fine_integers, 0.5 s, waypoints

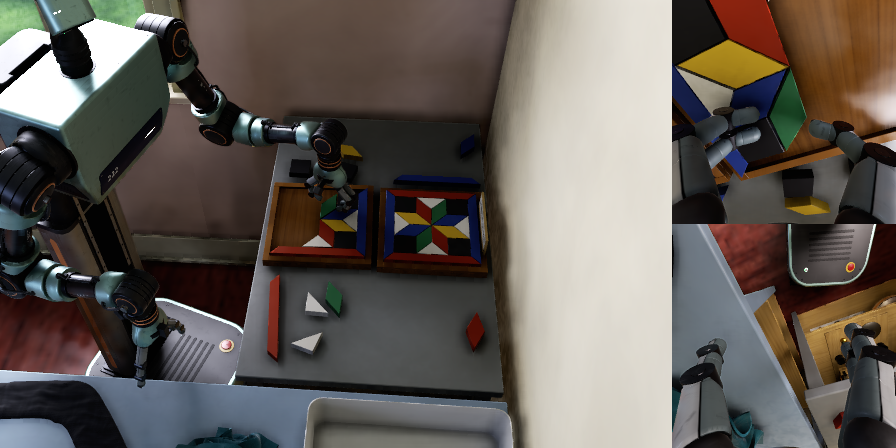R 262 -244 50, 0 0 -100, 0 100 0, 126, tips 0 -75 146, 12 74 147, -12 74 147. L 434 322 42, 0 0 -100, -100 8 0, 48, tips 0 34 129, 12 -32 131, -12 -32 131. Base. Camera 945 -822 1402, -26 60 -75, 92 39 -1
26189,-24408,4955,1,-31394,-4,12610,0,-7490,14558,1152,7363,14674,-1152,7363,14674,43373,32183,4158,21250,-23092,42,4831,0,3362,12950,1151,-3185,13101,-1152,-3174,13106,0,0,0

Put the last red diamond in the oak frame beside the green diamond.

26181,-24421,4955,1,-31406,3,12610,0,-7487,14559,1151,7361,14675,-1152,7361,14675,43377,32148,4167,21251,-23089,42,4855,0,3403,12994,1151,-3199,13094,-1151,-3162,13100,5,409,-663
